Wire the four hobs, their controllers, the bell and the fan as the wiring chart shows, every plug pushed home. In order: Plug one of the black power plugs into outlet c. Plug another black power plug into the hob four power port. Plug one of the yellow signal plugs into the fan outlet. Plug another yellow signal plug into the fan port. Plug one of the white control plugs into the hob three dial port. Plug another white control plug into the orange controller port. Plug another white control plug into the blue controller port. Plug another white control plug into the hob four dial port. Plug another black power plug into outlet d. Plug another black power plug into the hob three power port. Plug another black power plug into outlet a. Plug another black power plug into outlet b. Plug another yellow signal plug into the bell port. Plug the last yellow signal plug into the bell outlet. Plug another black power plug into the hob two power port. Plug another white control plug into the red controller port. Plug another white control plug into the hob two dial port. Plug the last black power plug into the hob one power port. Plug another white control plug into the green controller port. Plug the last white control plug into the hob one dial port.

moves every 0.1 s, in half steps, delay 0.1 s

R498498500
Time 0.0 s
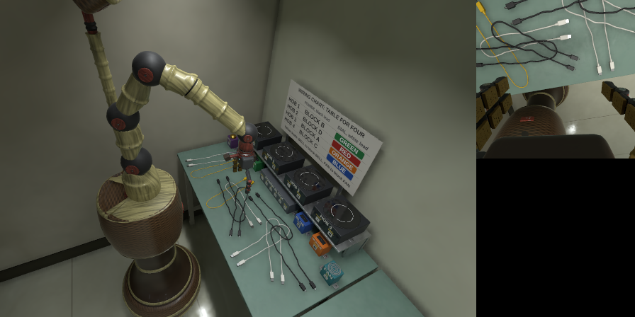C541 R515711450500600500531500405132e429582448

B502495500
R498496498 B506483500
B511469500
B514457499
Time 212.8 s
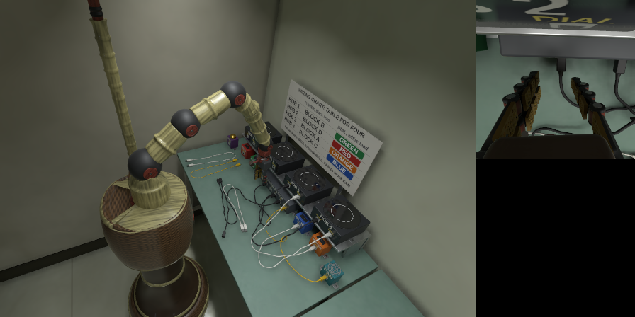C541 R544770516503600502557500418050e493611481

R404472507500440500500
R404480505500438502500
R406484507500438502500
R404490507500436502500
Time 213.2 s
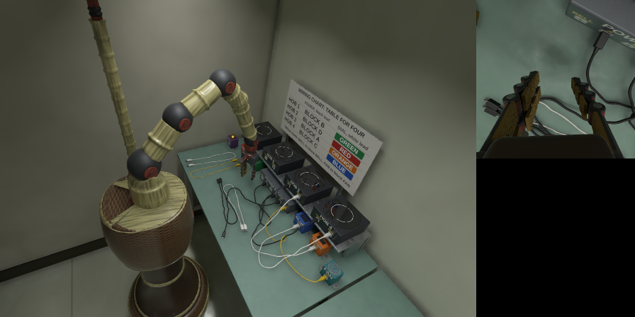C541 R524765518502600503587500451050e483603483

R404496507500436502500
R402502507500438500500
R402506509502442500500
R408512508502452502500
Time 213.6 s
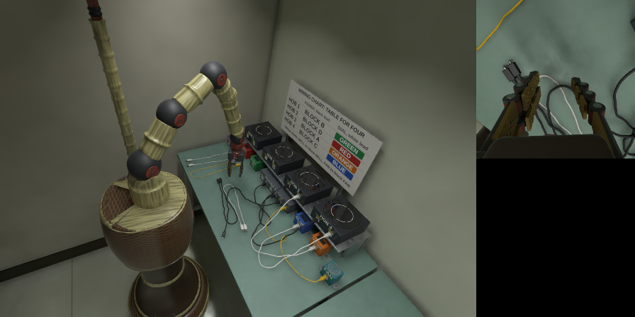C541 R503766520501600504600499495050e473599488

R422520507500462502500
R442524504500474502500
R466526502500484502500
R484518499
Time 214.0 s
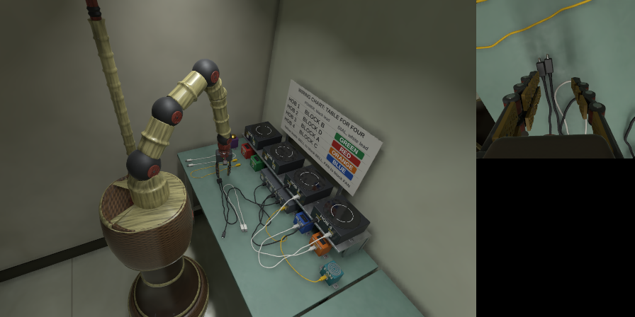C541 R490770522500600504598500519050e469601492

R494508498
hold
hold
hold
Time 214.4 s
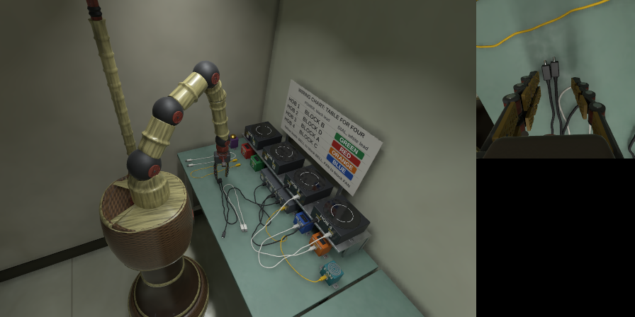C541 R488773522499600504598500522050e469603494

R491502489499498508500
R484508477493496517500
R480514469490494523500
R480520467490494525500
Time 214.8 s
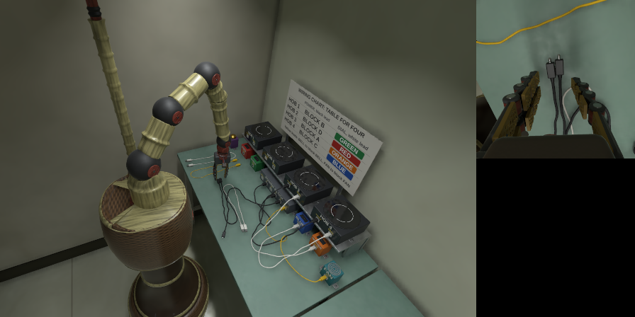C541 R486774520493600501597506523050e471605494

R480528471492496523500
R482534477493498517500
R489532487
R493524492498500502500
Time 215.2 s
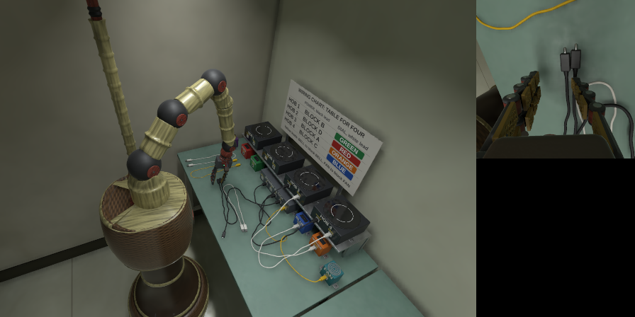C541 R482780515478597494594523525050e477612495

R490512495
R479504491
R469504488
R467504488
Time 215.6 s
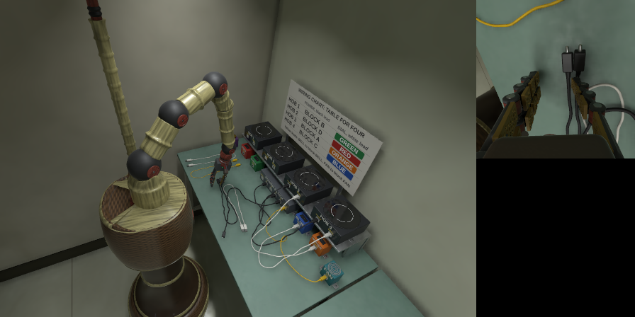C541 R480783514478597494594523525050e477614496

R469504488
R473500490
R485484491
R498468496
